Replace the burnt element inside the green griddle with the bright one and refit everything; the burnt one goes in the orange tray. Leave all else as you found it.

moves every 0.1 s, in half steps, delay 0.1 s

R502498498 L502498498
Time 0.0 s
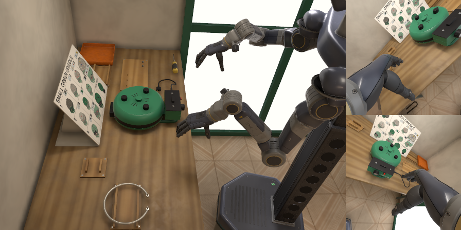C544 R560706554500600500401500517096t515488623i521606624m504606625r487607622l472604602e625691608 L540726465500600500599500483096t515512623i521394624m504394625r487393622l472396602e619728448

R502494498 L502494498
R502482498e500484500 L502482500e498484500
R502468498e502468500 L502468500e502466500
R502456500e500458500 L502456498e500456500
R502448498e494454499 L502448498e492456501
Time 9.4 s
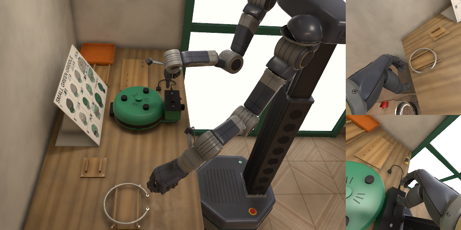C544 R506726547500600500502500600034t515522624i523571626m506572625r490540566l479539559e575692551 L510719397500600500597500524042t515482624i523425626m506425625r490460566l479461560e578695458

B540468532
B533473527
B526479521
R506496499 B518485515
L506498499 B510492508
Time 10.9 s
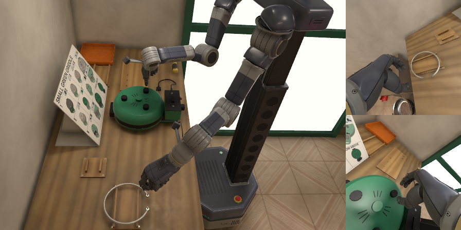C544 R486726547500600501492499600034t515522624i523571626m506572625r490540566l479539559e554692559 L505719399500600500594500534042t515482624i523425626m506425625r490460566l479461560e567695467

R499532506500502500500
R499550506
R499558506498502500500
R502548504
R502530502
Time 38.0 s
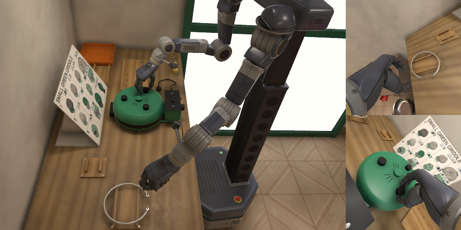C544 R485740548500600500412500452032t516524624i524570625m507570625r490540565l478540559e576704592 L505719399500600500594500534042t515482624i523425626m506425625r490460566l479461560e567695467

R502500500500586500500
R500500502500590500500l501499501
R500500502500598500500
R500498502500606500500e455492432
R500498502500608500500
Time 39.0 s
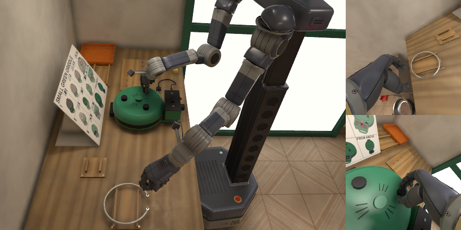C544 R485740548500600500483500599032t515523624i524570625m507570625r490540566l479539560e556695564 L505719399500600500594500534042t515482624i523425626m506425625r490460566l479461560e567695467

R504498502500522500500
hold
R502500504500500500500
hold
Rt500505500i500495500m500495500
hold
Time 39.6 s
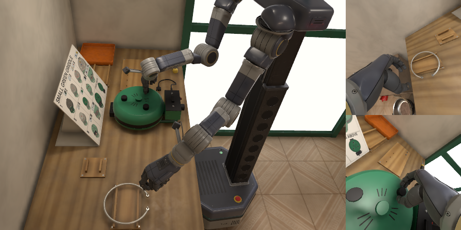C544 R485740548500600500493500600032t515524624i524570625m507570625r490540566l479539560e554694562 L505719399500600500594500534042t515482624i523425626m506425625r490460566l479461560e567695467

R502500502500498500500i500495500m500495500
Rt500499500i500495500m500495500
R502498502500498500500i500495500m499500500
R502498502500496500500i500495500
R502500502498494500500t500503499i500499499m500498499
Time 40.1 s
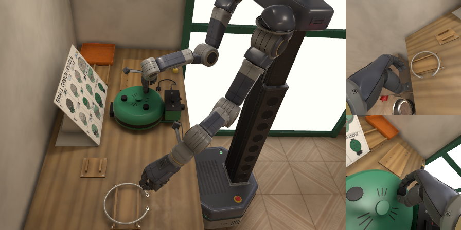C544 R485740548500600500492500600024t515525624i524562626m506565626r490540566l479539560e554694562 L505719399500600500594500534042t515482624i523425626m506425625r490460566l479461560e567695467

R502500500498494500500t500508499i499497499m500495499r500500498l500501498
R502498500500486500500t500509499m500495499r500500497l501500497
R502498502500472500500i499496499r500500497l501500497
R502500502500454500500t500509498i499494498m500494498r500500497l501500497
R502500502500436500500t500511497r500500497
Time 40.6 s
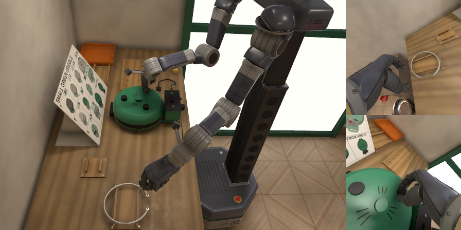C544 R485740548500600500479500598021t516527625i523562625m506564626r490540564l479539557e556696565 L505719399500600501594500534042t515482624i523425626m506425625r490460566l479461560e567695467

R502498504500418500500r500500497l500500498
R502498504500406502500r500500497l500500498
R502500504498400502500t499513496i499494498m500494497l500500498
R502500504500396500500t499515495m500493497r500501497l500501498
R501498506500398500500t499517495i499493498l500501498
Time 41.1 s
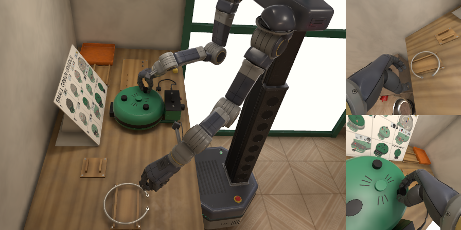C544 R485740547501600500410501544020t516527624i523561625m506563625r490540559l479539553e571704587 L505719399500600501594500534042t515482624i523425626m506425625r490460566l479461560e567695467

R501498506500404500500
R499498508500410502500r500501499l500501499
R499498508498414502500m499492497
R497498510498416500500
R497498510500416500500r499501499l500501499
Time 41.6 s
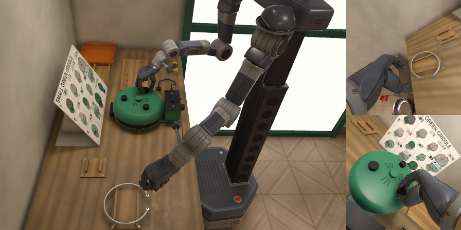C544 R486740547501600500406501465020t517528624i523561625m506563625r490541557l478541552e577705593 L505719399500600501594500534042t515482624i523425626m506425625r490460566l479461560e567695467

R495498509500416500500
R495498507498412500500
R495498507498406500500t497516496r500501499e425488455
R493498507498400500500
R493498505498396500500
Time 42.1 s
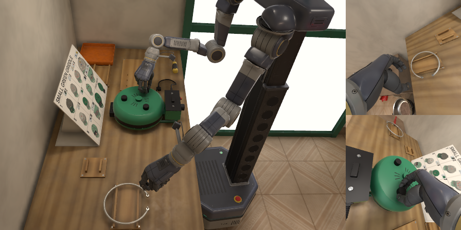C544 R486740547500600501465501407019t518528624i524562625m506563625r490542556l478542551e565703586 L505719399500600500594500534042t515482624i523425626m506425625r490460566l479461560e567695467

R491498505500396500500t496515495
R491498505500396500500
R492496503500402500500
R492496503500422500500
R492496503498446500500t494514496i499491497
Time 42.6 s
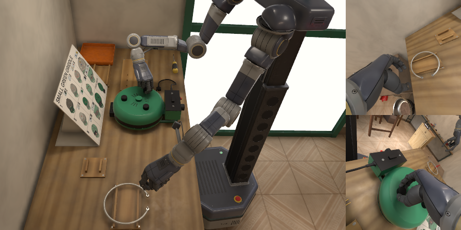C544 R486740548500600501564500423019t518529624i524563626m506564625r490543556l478542551e538693580 L505719399500600500594500534042t515482624i523425626m506425625r490460566l479461560e567695467

R494496501500474500500
R494496501
hold
hold
Rt498509497i499494498m500493497
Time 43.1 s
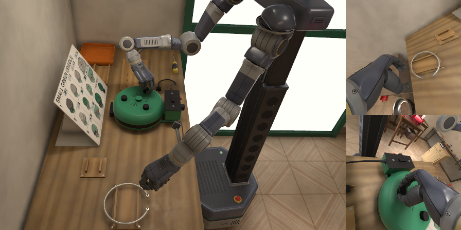C544 R486740548501600501577500436019t515529624i524562625m506564626r490543556l478542551e535691580 L505719399500600500594500534042t515482624i523425626m506425625r490460566l479461560e567695467

R492496499500506502500t500502500i500499500m500498500
R492496499500516502500t500499500i500501500m500501500
R494496499500530500500t500497500i500502500m500502500
R496498502500552500500t499496500i499502500m500503500
R500498502500576500500t499496500i499502500m500503500
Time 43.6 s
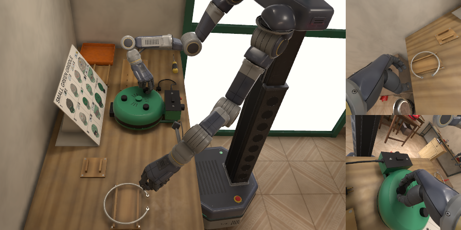C544 R485740548500600501565500424025t516527624i525567626m506567626r490543556l478542551e540694580 L505719399500600500594500534042t515482624i523425626m506425625r490460566l479461560e567695467

R502498502500594500500t500498500i499501499
R502498502500602500500t500499500
R504498502500606500500
R504500504500606500500i500502500m500501499r500499504l500499503
R502500502500600502500
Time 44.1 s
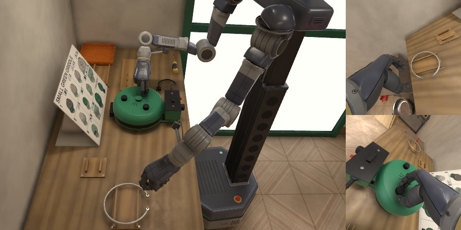C544 R485740548501600501477501403030t515524624i524568625m506570626r490543556l478542551e564703585 L505719399500600500594500534042t515482624i523425626m506425625r490460566l479461560e567695467

R502500500500594502500i499501500r500498507l501498506
R502498500498590500500r500499504l501499503
R502498500498586500500r500500504
R500500500500584502500r500500502l500500502
R500500500500584500500r500500502
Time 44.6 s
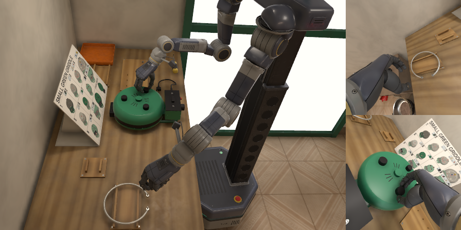C544 R485740548501600500411501455031t515524624i524570625m506570625r490541563l478540556e577704593 L505719399500600500594500534042t515482624i523425626m506425625r490460566l479461560e567695467

R502500500500584500500r500500502
R502500500500592500500l500500501
R500500502500602500500
R500500502500606500500e454490426
R500498502500608500500r500499500l501499501
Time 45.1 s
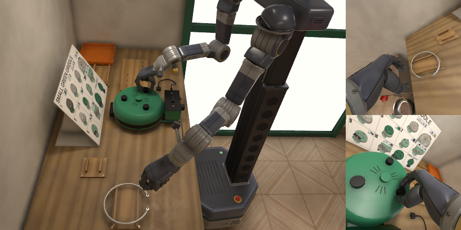C544 R485740548500600499409500540032t515523624i524570625m506570625r490541566l478540558e570704584 L505719399500600500594500534042t515482624i523425626m506425625r490460566l479461560e567695467

R502498500500608498500t500501500
R502500502500608498500
R504500502500594498500
R504498504500572498500
R504498504500544498500
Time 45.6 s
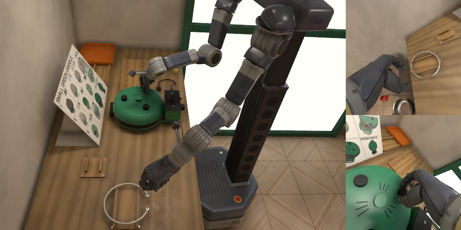C544 R485740548499600500480500598031t515524624i524570625m506570625r490540566l479539559e556695563 L505719399500600500594500534042t515482624i523425626m506425625r490460566l479461560e567695467

R502498502500518500500
R502498502500504500500
hold
hold
Rt500504500i500496500m500495500
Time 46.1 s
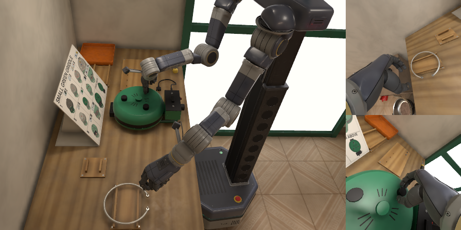C544 R485740548500600500494500600031t515524624i524570625m506570625r490540566l479539559e554694561 L505719399500600500594500534042t515482624i523425626m506425625r490460566l479461560e567695467

hold
R502500502500498500500t500504500i500496500m500495500
Rt500499500i500496500m500495500
R502500502500498500500i500496500m500501500
R502500502500496500500i500496500m500501500
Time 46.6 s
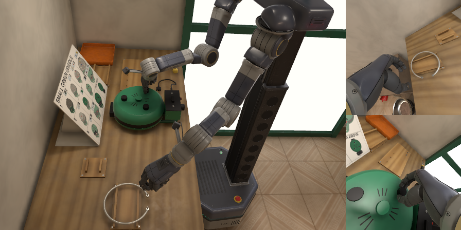C544 R485740548500600500493500600024t515526624i524564625m506565626r490540566l479539559e554694561 L505719399500600500594500534042t515482624i523425626m506425625r490460566l479461560e567695467

R502500502500494500500i500496500
R502498502500492500500t500501500i500500499m500499500
R502498502498482500500t500506499i500498499m500497499
R502500502498470500500t500509498i499497499m500496498r500500497l500500497
R502500502500452500500l501500497
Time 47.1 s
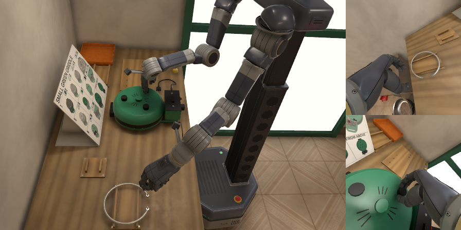C544 R485740548500600500481500598022t516527624i524562625m506566625r490540566l479539559e556695563 L505719399500600501594500534042t515482624i523425626m506425625r490460566l479461560e567695467

R504498502500432502500t500508498i499497499m500496499r500500497
R504498504500416502500t499509498i500496499m500495499r500500497l501501498
R502498504500404500500t499511497m500494498l501500498
R502500504500398500500t498513497i499495499r500500497l500500498
R501500506500396500500t498515496i499494498m500494498r500500497l500500498
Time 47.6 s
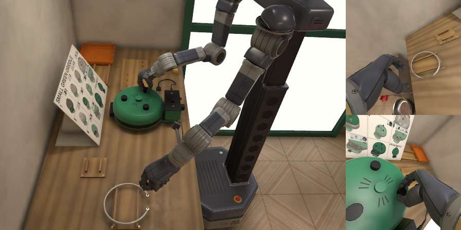C544 R485740547500600500413500550020t517527624i524560625m506564625r490540560l479539555e569703583 L505719399500600501594500534042t515482624i523425626m506425625r490460566l479461560e567695467

R501498506500398500500t498517495m500493498l500500498
R501498506500404500500r500501498l500501498
R499498508498410502500
R497498508498414502500m499493497r500501499
R497498508498418502500
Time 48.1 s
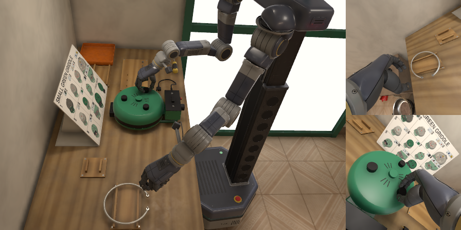C544 R486740547501600500408501462020t517528624i524560625m506564625r490540558l479540552e577704593 L505719399500600501594500534042t515482624i523425626m506425625r490460566l479461560e567695467

R497498508498416500500r500501499l500501499
R495498507500414500500
R495498507498412502500t497515496i498493498r499501499l500501499
R495498507498404500500e423488455
R493498507500398500500
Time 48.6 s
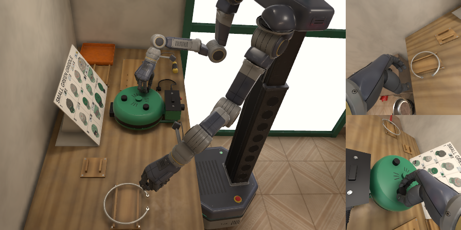C544 R486740547500600501459501409019t518528624i524561625m506564625r490542556l478541551e569704588 L505719399500600501594500534042t515482624i523425626m506425625r490460566l479461560e567695467

R493498505498396500500t495515496r500502499
R493498505498396500500
R492498503500396500500
R492496503500406500500t494514495i499492497
R494496503500426500500
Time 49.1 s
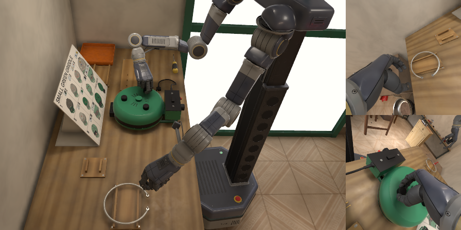C544 R486740548500600501554501416019t518529624i524562625m506565625r490543556l478542551e544696580 L505719399500600500594500534042t515482624i523425626m506425625r490460566l479461560e567695467

R494498501500452500500
R494496501500478500500
hold
hold
hold
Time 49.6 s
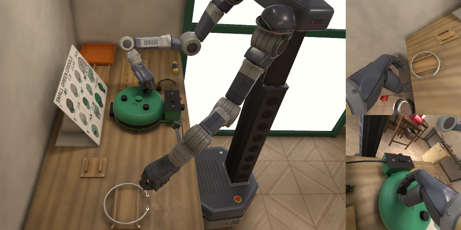C544 R486740548501600501577500436019t515530624i524562625m506566625r490543556l478542551e535691579 L505719399500600500594500534042t515482624i523425626m506425625r490460566l479461560e567695467

Rt498507498i499495498m500495498
R494496499500506502500t500501500i500499500m500499500
R494496499500516502500t500499500i500501500m500501500
R496498500498528502500t500497500i500502500m500502500
R498498500498552500500t500496500i499502500m500503500
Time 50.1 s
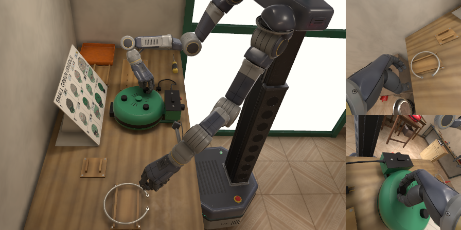C544 R485740548500600500569500428024t516528624i525565625m506568625r490543556l478542551e538693580 L505719399500600500594500534042t515482624i523425626m506425625r490460566l479461560e567695467

R498498500500576500500
R500498500500594500500t500499500m500501500
R502498502500604500500i499499499
R504500502500606500500
R502500502500606500500
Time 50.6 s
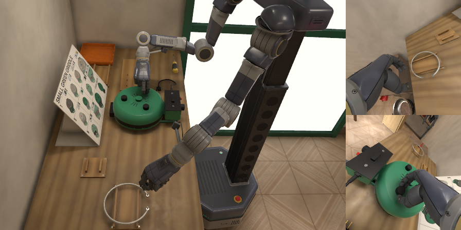C544 R485740548500600501488501401028t516525624i524566625m506570625r490543556l478542551e559702583 L505719399500600500594500534042t515482624i523425626m506425625r490460566l479461560e567695467

R502498502500600500500
R502498502500596500500
R500500502500590502500
R500500500498584502500
R502498500498584500500
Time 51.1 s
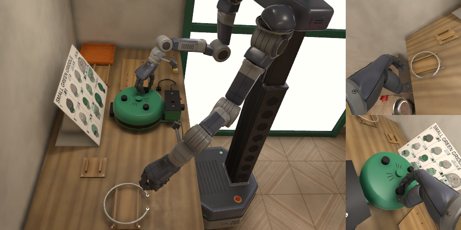C544 R485740548500600501419501441028t516525624i524566625m506570625r490543556l478542551e575705591 L505719399500600500594500534042t515482624i523425626m506425625r490460566l479461560e567695467

R502498500500584500500
R502500500500586500500
R500500500500592500500
R500500500500602500500t500502500
R500500500500608500500e454490424
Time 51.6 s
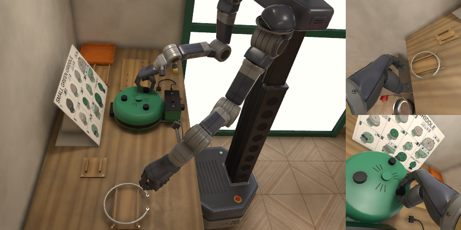C544 R485740548500600500402500521029t515524624i524566625m506570625r490543556l478542551e574705591 L505719399500600500594500534042t515482624i523425626m506425625r490460566l479461560e567695467

R500498502500608498500t501503499
R502498500500608498500
R502500502500608498500
R504500502500594498500t502503499
R504498504500574496500
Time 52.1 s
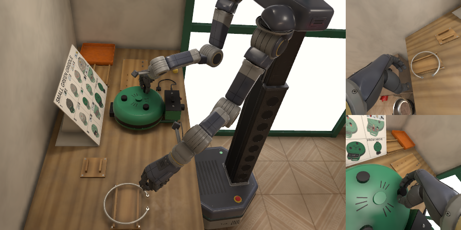C544 R485740547499600499466500594027t515526623i524566625m506570625r490543556l478542551e561699569 L505719399500600500594500534042t515482624i523425626m506425625r490460566l479461560e567695467

R504498504500544498500t501501500
R504498502500518500500
hold
hold
Rt499499501i500501501m501499500r500499502l500499502
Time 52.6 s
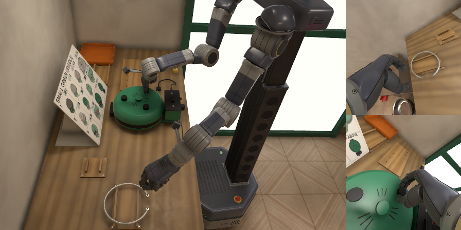C544 R485740548499600500494500600027t516526623i524566625m506570625r490543556l478542551e555694561 L505719399500600500594500534042t515482624i523425626m506425625r490460566l479461560e567695467

R500500502t499497501i500497501m501495500r500497510l501497509
R500500502500498500500m500495500r500497510
Ri500494500m500495500
R502498502500498500500i500494500m500499500
R502498502500496500500i500494499
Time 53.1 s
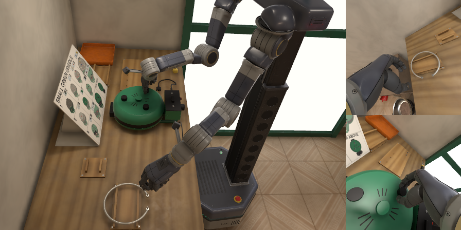C544 R485740548500600500492500600025t516524624i524562626m507565626r490540566l479538560e554694561 L505719399500600500594500534042t515482624i523425626m506425625r490460566l479461560e567695467

R502498502500496500500t500502500i499498499m500498499
R502500500498494500500t500508499i499496498m500495498r500500499l500501499
R502500500498490500500t501514497i499493497m499492497r500500497l501500497
R504498500500478500500t501516496i499491497m499491497l501500497
R502498500500462500500r500500497l501500497
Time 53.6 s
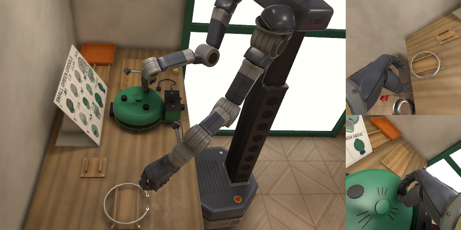C544 R485740548500600500482500598020t516527624i524560625m506563625r490540564l479539557e556695563 L505719399500600500594500534042t515482624i523425626m506425625r490460566l479461560e567695467

R502498502500442500500t500515496i498490497m500491497r500500497l501500497
R504498502500424500500r500500497
R504498502500410500500t499515496i498492498r500500497l500500498
R504498504500400500500r500501497l500500498
R504498504500396500500
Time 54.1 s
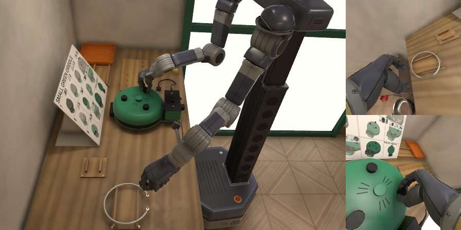C544 R485740547501600500419500559019t517527624i524559625m506563625r490540559l479539553e568703581 L505719399500600501594500534042t515482624i523425626m506425625r490460566l479461560e567695467

R503498506498398500500i498492497r500501498l500501498
R501498506498402500500
R501500508500408502500
R501498510500412502500t498515496r499501499l500501499
R499498510500416500500
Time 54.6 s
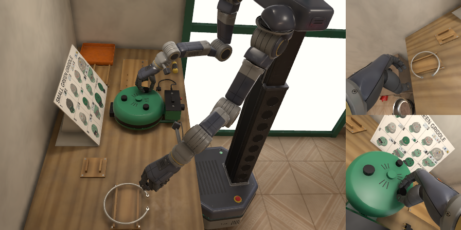C544 R486740547501600500404501471019t517527624i524559625m506563625r490541557l479540551e577705593 L505719399500600501594500534042t515482624i523425626m506425625r490460566l479461560e567695467

R497500510500418500500
R497498510498416500500t496515496r500502499l500501500
R497498512498414500500
R495500509498408502500
R493500509500400500500e415484454
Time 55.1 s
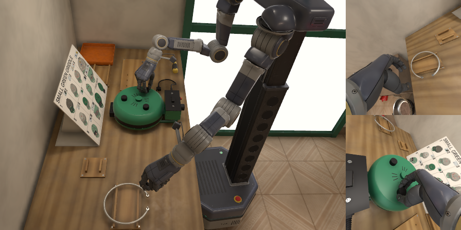C544 R486740547501600501449501414019t518528624i524559625m506562625r490543556l478542551e571704589 L505719399500600501594500534042t515482624i523425626m506425625r490460566l479461560e567695467

R493498509500396500500
R491498507498396500500
R491498507498396500500
R491498505500398500500
R489498505500414500500t495514496
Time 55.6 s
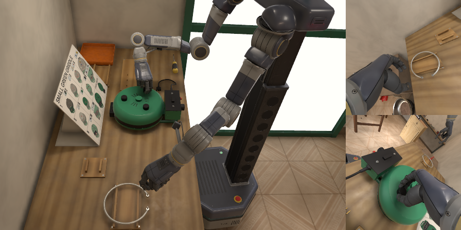C544 R486740548500600500553500415019t518528624i524560625m506563625r490543556l478542551e542695580 L505719399500600500594500534042t515482624i523425626m506425625r490460566l479461560e567695467

R492498503500436500500
R492490501500464502500
R492482501
R494482501
Rt497512496i498490497m500489495
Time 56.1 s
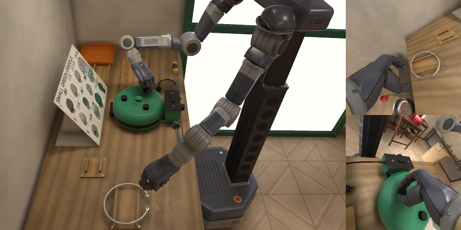C544 R486738548500600500577500436018t514529624i524559625m506565626r490543556l478542551e535691579 L505719399500600500594500534042t515482624i523425626m506425625r490460566l479461560e567695467

R500496502
Rt503514496i498494498
hold
hold
Rt504515496
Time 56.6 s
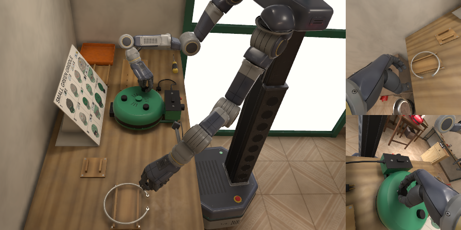C544 R485737548500600500576500435018t512527624i523557625m507563625r490543556l478542551e535691579 L505719399500600500594500534042t515482624i523425626m506425625r490460566l479461560e567695467

hold
R502498502
R502484502
R502470504t504515496
R499466512500510500500
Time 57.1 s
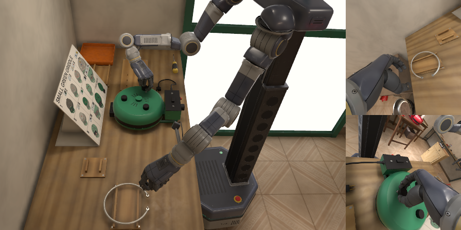C544 R485734548500600500576500435018t513527624i523558625m507563625r490543556l478542551e535691579 L505719399500600500594500534042t515482624i523425626m506425625r490460566l479461560e567695467

R494470519500524500500
R488482531498536500500
R483496542500548500500
R480502552500560500500
R477504558500568502500
